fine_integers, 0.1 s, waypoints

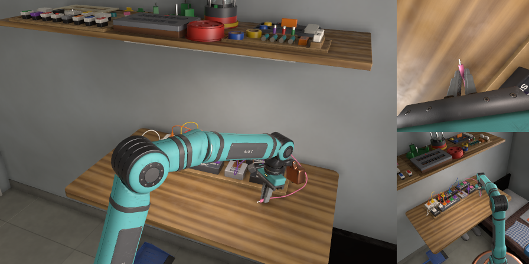R 721 -205 28, -12 7 -99, 48 88 0, 9. Base. Camera -248 -594 864, 71 52 -48, 59 -81 1
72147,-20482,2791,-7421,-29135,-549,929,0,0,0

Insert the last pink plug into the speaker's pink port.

72147,-20482,4591,-7318,-29180,-502,49,4,-10,-9
